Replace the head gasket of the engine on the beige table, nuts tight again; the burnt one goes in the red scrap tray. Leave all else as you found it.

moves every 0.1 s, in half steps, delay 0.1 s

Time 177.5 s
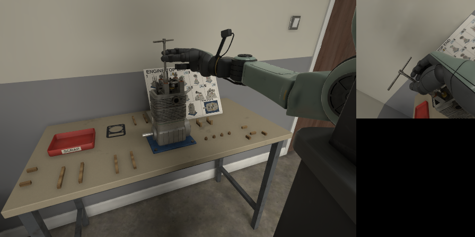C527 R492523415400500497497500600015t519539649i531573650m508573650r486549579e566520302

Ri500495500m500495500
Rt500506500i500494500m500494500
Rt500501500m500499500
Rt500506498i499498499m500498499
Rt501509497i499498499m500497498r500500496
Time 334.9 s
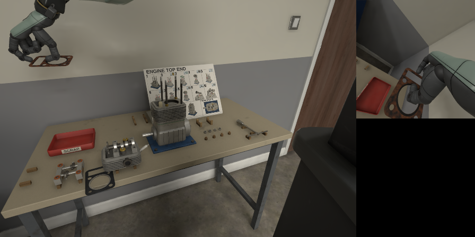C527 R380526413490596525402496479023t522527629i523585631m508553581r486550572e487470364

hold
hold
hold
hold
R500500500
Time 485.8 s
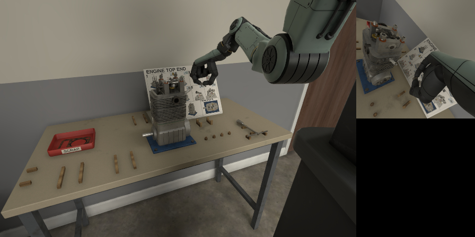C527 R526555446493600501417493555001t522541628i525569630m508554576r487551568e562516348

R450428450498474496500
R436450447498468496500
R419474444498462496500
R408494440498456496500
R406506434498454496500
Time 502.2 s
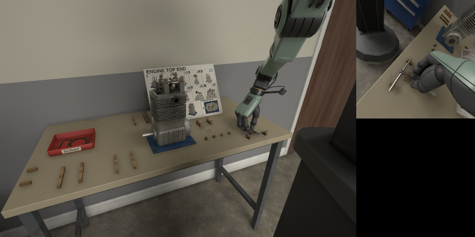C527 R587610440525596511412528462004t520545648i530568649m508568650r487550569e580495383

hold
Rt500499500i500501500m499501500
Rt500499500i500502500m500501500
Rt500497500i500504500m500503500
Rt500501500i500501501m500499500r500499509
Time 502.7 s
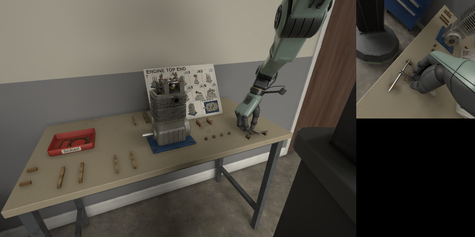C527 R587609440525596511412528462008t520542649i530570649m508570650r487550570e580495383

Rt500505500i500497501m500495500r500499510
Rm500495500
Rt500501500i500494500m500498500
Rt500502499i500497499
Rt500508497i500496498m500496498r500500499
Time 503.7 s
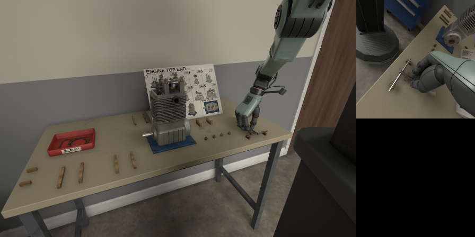C527 R587609440525596511412528462003t520545649i531567650m509567650r487549575e580495383

Rr500500497
Rr500501497
hold
R500496500r500501497
R500488500
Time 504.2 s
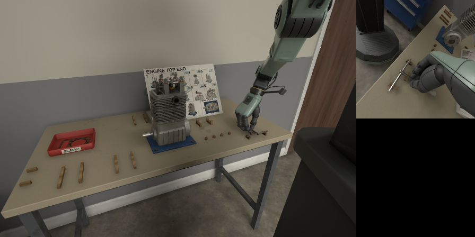C527 R587609440525596511412527462003t520545649i530567650m509567650r487550571e580495383

R500476500
R501464502r500501498
R499454503500504500500
R494446507502512504500
R488442512502524510500
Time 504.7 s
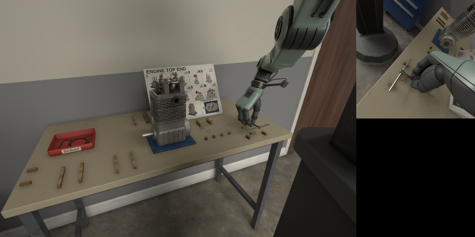C527 R587600441525596511411527464003t520546649i530567650m509567650r487551567e578502375

R484446522502538519500
R481448530503548527500
R479444537503554531500
R479438537500554535500
R479432537496552537500
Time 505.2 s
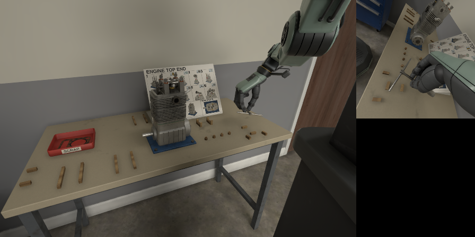C527 R581584448506600506400506504003t520546649i530567650m509567650r487551567e580505370

R473430534494550537500
R458436525487548536500
R440444513479542533500
R420448502474536531500
R409454492469532529500
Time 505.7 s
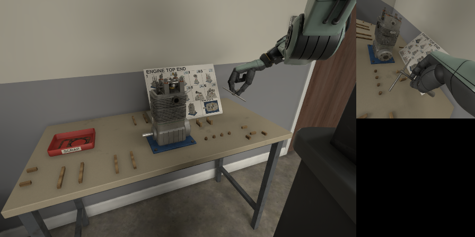C527 R570568454478597498413481545003t520546649i530567650m509567650r487551567e581507366

R407454488464530527500
R409452485464528527500
R411450482464526529500
R414448479463526529500
R418446477460524528500
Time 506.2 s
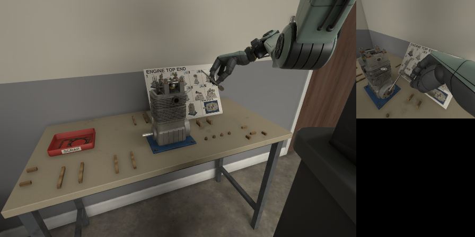C527 R541552449448582476437483576003t520546649i530567650m509567650r487551567e573511360

R419444474457522527500
R420442472457520527500
R423440468456518528500
R428440464454516529500
R429438461453514527500
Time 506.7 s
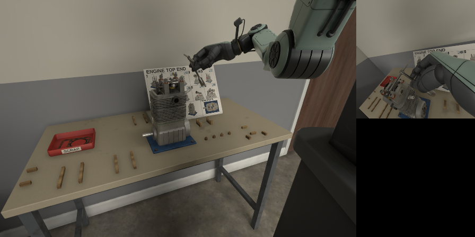C527 R517535440424551460456504590003t520546649i530567650m509567650r487551567e567515352

R431438458450512526500
R439442459451510523500
R452458466460508519500
R467478475471504515500
R485496487484502509500
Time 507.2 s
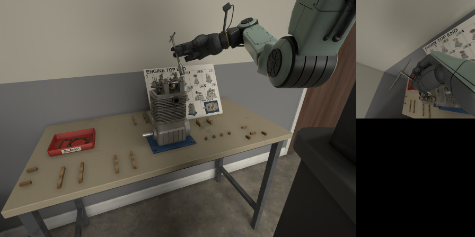C527 R500519429413516454461533586003t520546649i530567650m509567650r487551567e563517344

R497508499m498491496r500501500
hold
hold
hold
R501500497
hold
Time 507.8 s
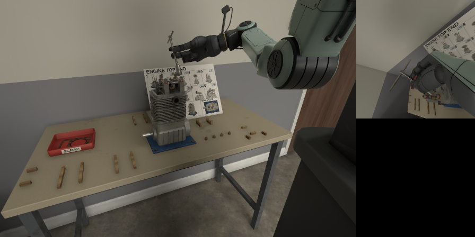C527 R499520429412511454461536585003t519546649i530567650m507567650r487552567e563518343

hold
hold
R500502500501502502500
R500506500500502504500
R502510499
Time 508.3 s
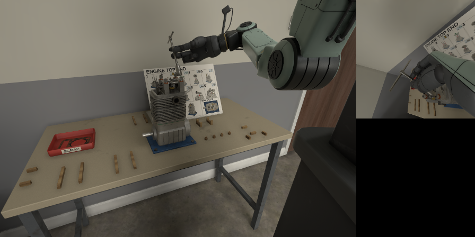C527 R499520428411511455461535585003t519546649i530567650m507567650r487552567e563518342

R502510499
R503506497
R505502496
R506500493
R507502490500498500500
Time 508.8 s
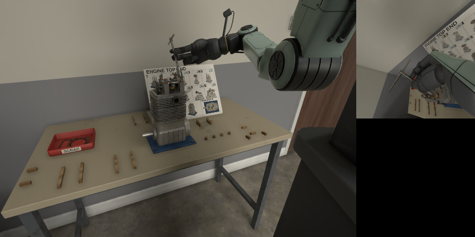C527 R500521428411510455461535585003t520546649i530567650m507567650r487552567e563518341

R505502491497486503500
R501504493492474508500
R499504498493480505500
R500502500498496501500
R506500493507520495500
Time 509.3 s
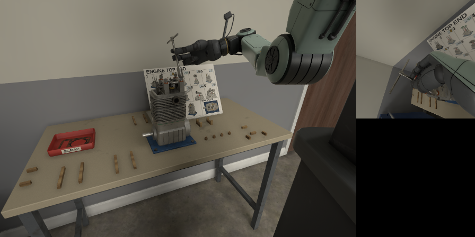C527 R501521426417505444449536578003t520546649i530567650m507568650r487552567e563516347

R512498488516542491500
R515496485516542493500
R512498488511522500500
R507504495506498508500
R502506499505474515500
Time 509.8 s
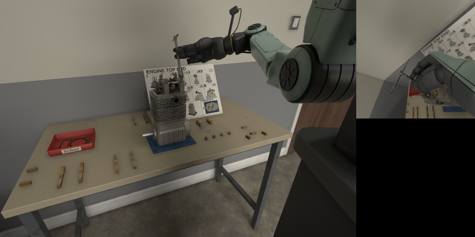C527 R503520424406512467471527592003t520546648i530567650m507568651r487552567e563520330

R500506500504456520500
R503504497505462517500
R508502492508482514500
R510502487510508509500t500515495i499493498m500490495
R512504484512534503500
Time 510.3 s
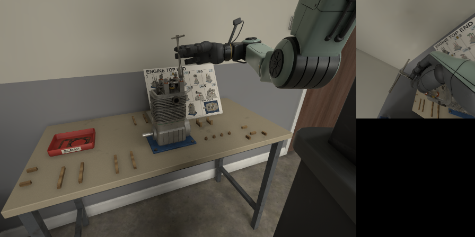C527 R504520423416502446446514583003t520546649i531567650m507568650r487552567e564518343

R514504481514548503500
R511504484511534506500
R507504490508512509500
R502506499508488508500
R502508504505472507500
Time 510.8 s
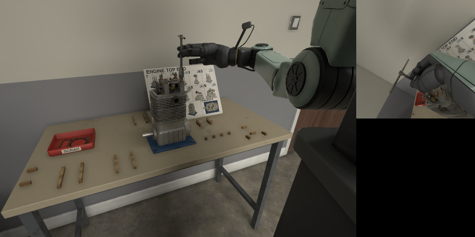C527 R506520420405501468468502595003t520546649i531567650m508568650r487552567e563521324

R502504505504478505500
R501502502
R497500499
R497502499
R499502503
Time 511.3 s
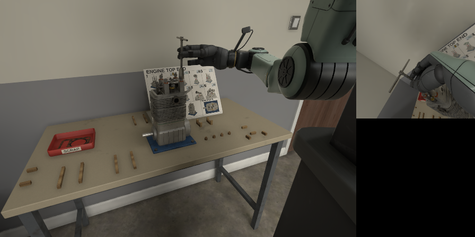C527 R506521420410500457457498590003t520545649i531567650m508567650r487552567e564520333

hold
hold
hold
hold
hold
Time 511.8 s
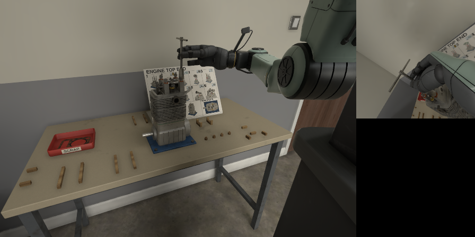C527 R506522421410500457457499590003t520545649i531567650m508567650r487552567e564520333

hold
hold
hold
hold
Rt500508498i499496499m500495498
Rt501500500i500500501m500499500
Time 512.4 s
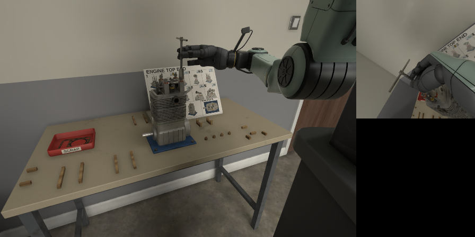C527 R506522421410500457457499590003t520545649i531567650m508567650r487552567e564520333

R500500500t500499500i500501500m500501500
hold
Rt500500499i500501499m500501499
Ri500502500m500501500
Rt500496500i500506500m500505500r500500501
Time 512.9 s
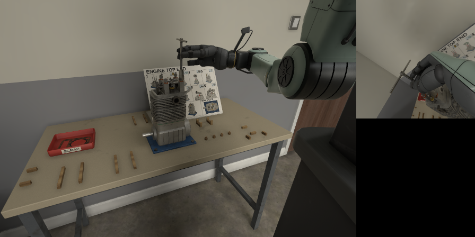C527 R506522421410500457457499590007t520543649i531569650m508569650r487552567e564520333

Rt500491500i500508500m500508500r500498505
Rt500489500i500510500m500510500r500497508
Rt500489500i500510500m500511500r500497508
Rt500490500i500510500m500511500r500499506
Rt500489500i500510500m500511500r500500504
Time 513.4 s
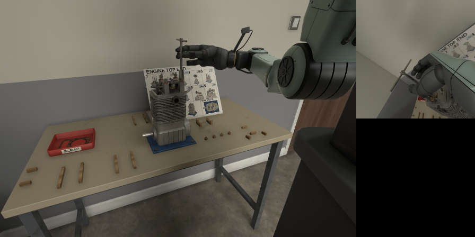C527 R506522421410500457457499590032t520531649i531582650m508582650r487548576e564520333

Rt500489500i500511500m500511500r500500503
Rt500489500i500511500m500511500
Rt500489500i500511500m500510500
hold
hold
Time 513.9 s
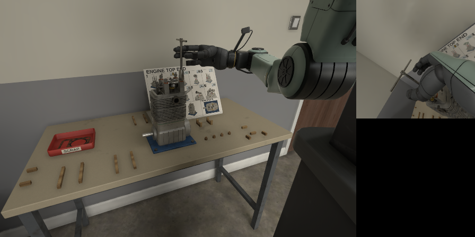C527 R506522421410500457457499590065t520514649i531599650m508599650r487548579e564520333

hold
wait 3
R503500501
R514498507501500497500
R530496513506502493500
R541486519514504483500
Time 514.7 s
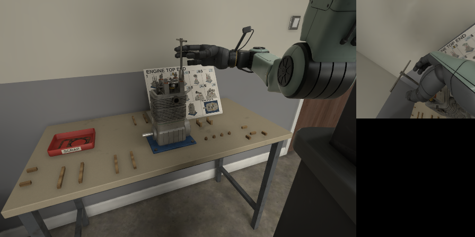C527 R508522422410502457457498590070t520512649i531601650m508600650r487548579e564520334

R544470520525504467500
R532456512532506458500
R512450503535506456500
R498446496536506454500
R490444493539508450500
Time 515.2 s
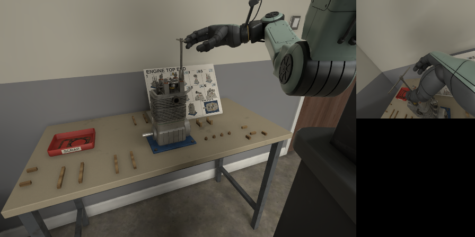C527 R517513425416543468460488591070t520512649i531601650m508600650r487548579e566519336

R488446492541508449500
R479454487541506449500
R469464483538506453500
R463472479537506455500
R464482478534506459500
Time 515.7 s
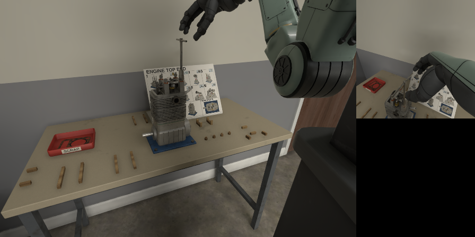C527 R512503423446584499457474586070t520512649i531601650m508600650r487548579e563519335

R468492481530506463500
R471500484528506464500
R483516490525504467500
R491532495520504476500
R497526497511502486500
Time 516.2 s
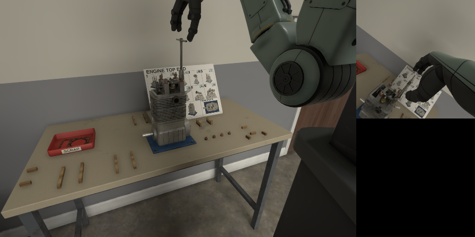C527 R506504420479594526451467581070t520512649i531601650m508600650r487548579e559520328

hold
hold
hold
R483500490
R462500484
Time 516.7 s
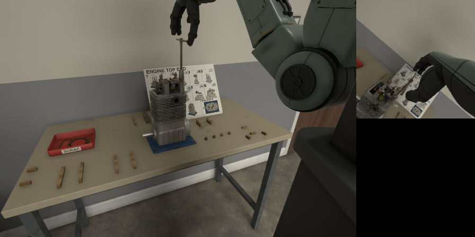C527 R506506420482594529450466580070t520512649i531601650m508600650r487548579e560521324

R446500495
R435500515
R440500543
R456502565
R489500575
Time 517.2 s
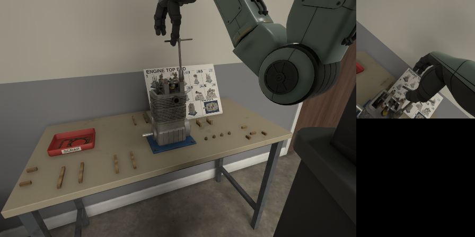C527 R491506425483594529450467580070t519511649i531601650m508600650r487548579e555520331

R525498572
R559498551
R577500521
R575500482t499501500
R560500452
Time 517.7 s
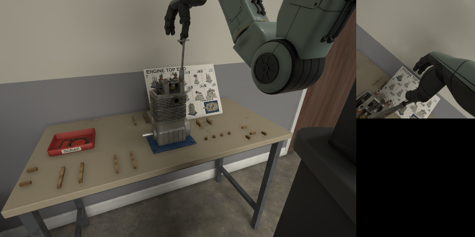C527 R502506437482594529450466580070t520512649i531601650m508601650r487548579e554518339

R529500431
R495500424
R459502437t500499500
R434502459
R424502496
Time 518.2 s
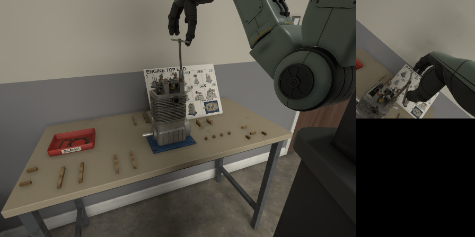C527 R502506420482594529450466580069t519512649i531601650m508601650r487548579e559521325

R429502531
R452500560
R483500575t501500500
R525498572
R557498556
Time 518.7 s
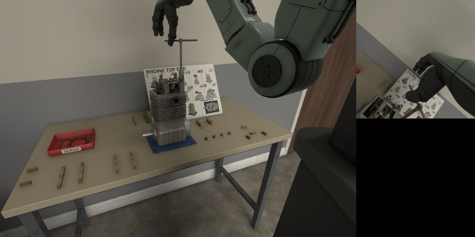C527 R490507433483594528450467580070t520511649i531601650m508601650r487548579e552519336

R576498524
R578500490
R561500454
R533500431
R495502424
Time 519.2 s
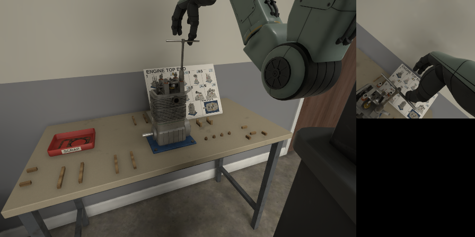C527 R508506431482594529450466580070t520512649i531601650m508601650r487548579e557519334

R461502432
R437502460
R422500492
R430500529
R449502557
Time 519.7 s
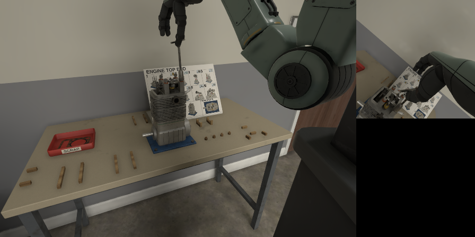C527 R496507420483594529450466580070t519511649i531601650m508601650r487548579e557520327

R482500573
R519498574
R555498557
R576500528t499501501
R577500491
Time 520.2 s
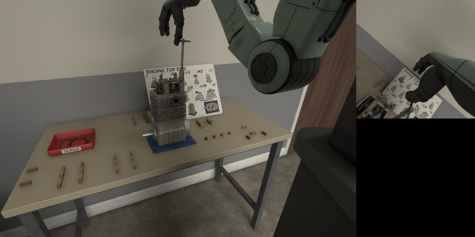C527 R497507438482594528450467580070t520511649i531601650m508601650r487548579e552518339

R566500456t499501500
R534500433
R499500424
R464502433t500499500
R435502452501496497500t500498500
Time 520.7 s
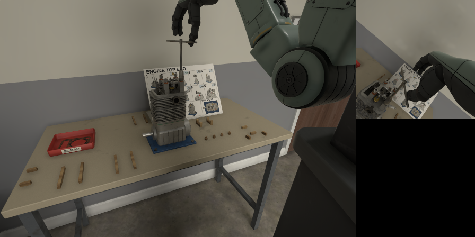C527 R506507423482594529450466580068t519513649i531601650m508601650r487548579e559520327

R416500482508468494500
R411500506518440490500
R434500529519432489500t502500500
R462500543518436490500
R486498539518438490500t502502500
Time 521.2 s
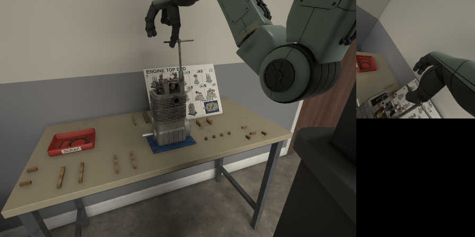C527 R486507423477592532420464547073t519509649i531601650m508601650r487548579e556520332

R504500524519436489500t500504500
R512498512515452494500
R510498507505478498500t497504500
Rt496502499
R502500504500500500500t495500499
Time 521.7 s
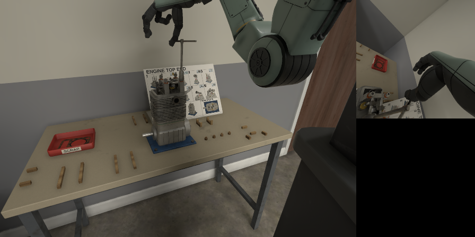C527 R486507427470590532406466508068t523513649i531601650m508601650r487548579e554517345

hold
Rt496498500
R494492492t496498500
R484478474t496497500
R491468469t499498500
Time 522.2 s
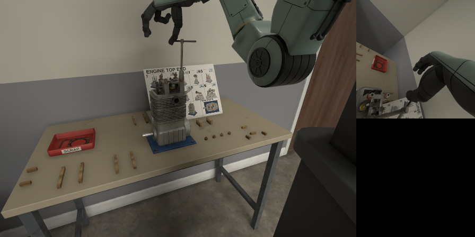C527 R485506425470590533406466508069t518513648i531601650m508601650r487548579e553517345

R510464474t501499501
R557476480504494489500t502500501
R611496484510484474500t502500500
R605514487512480468500
R554526489511482471500
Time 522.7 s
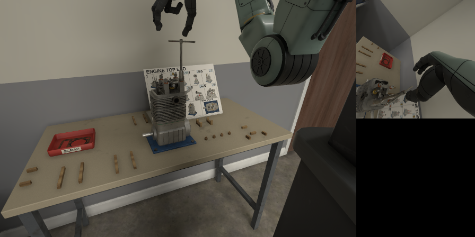C527 R500501419479591537403477499070t519512649i531601650m508601650r487548579e555517346

R512534493507488477500
R497536497
R497532499
R502524499
R504514500
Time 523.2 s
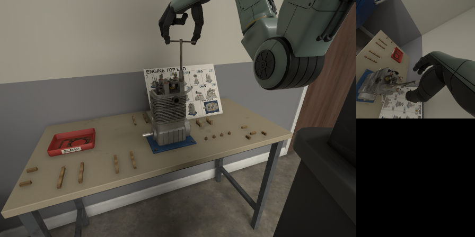C527 R504509418488591540401490492070t519512649i531601650m508601650r487548579e556517343

R502506499
hold
hold
R498500501496504502500
R498498505481526502500
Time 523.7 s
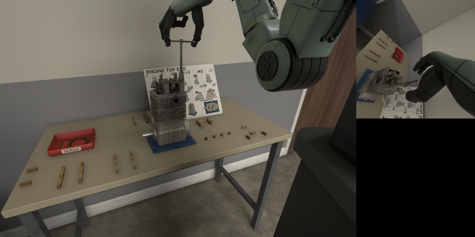C527 R504511418487591539401490492070t519512649i531601650m508601650r487548579e557518342

R497496508464550503500
R495494509458560508500
R495494509457564512500
R497496508468564512500
R500498504484562509500
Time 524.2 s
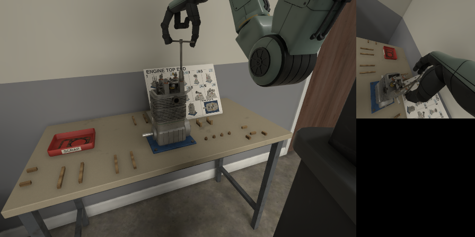C527 R503510419493599510411490545070t519511649i531601650m508601650r487548579e554517346

R498498501495562504500
R497500499501560502500
R496500500503556501500
R496500502502552499500
R499500503502550499500
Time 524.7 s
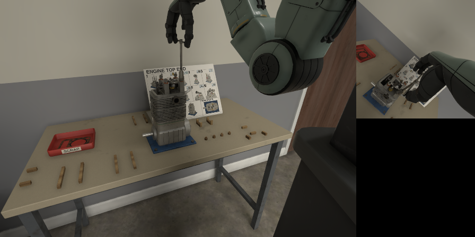C527 R503510419494599509451490586070t519511649i531601650m508601650r487548579e553518339

R498500501500548500500
R498500501499544498500
R498500501501540497500
R498498501502528499500
hold
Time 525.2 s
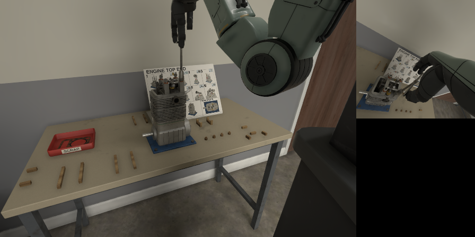C527 R503510420499599511491489599070t519511648i531601650m508601650r487548579e548518337

hold
hold
hold
R503500501499526512500t500503501i500499500m500497500
R504500500500552524500t500507500i500495500m500494500
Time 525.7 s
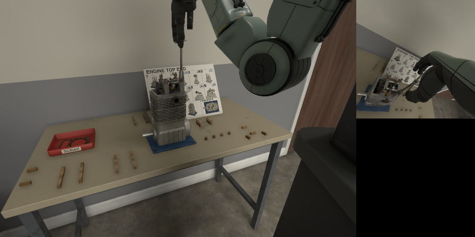C527 R503510420498599511496489599070t519511649i531601650m508601650r487548579e547518337

R504500500505560533500t500510500i500492500m500491500
R508500499512560538500t500511500i500490500m500489500
R509500496519558538500t501511500i500489500m500489500
R507500495520556535500t501510500i500489500m500488500
R504500494523556532500t501510500i500489500m500488500
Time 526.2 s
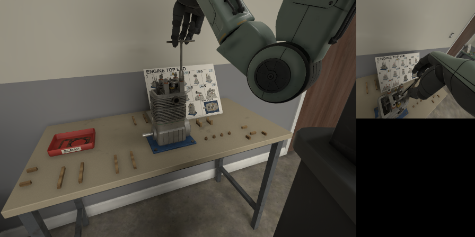C527 R504510420475593528553489584045t518524649i531588650m509588650r487548579e549519332

R501502493525554528500t501511499m499493499
R500502496519538518500t502505500i500494500m499493499
Rt502506500
R503500501501504502500t502506500
Rt503513497i499495498m500493497r500500499
